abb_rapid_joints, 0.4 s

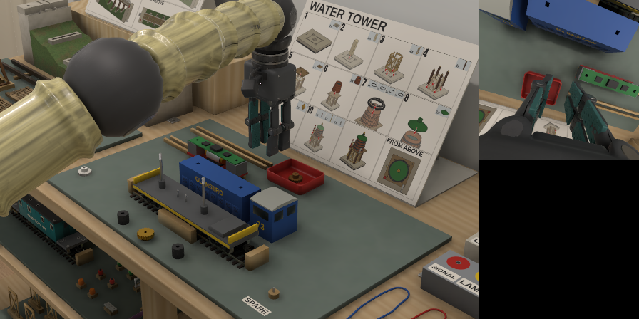R joints 116 -6 58 54 -49 -81 26, 871 207 96, 0 0 -100, -40 92 0, 33. Torso joints 440. Camera 393 -1005 734, 29 84 -46, 94 -33 -1
MoveAbsJ [116.3,-5.9,58.5,54.5,-48.7,-81.2,25.8], vmax, fine, tool0;
g_MoveTo 33.1;
Set_torso [439.7];

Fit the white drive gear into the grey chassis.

MoveAbsJ [123.2,-4.9,61.2,66.6,-46.2,-79.3,34.7], vmax, fine, tool0;
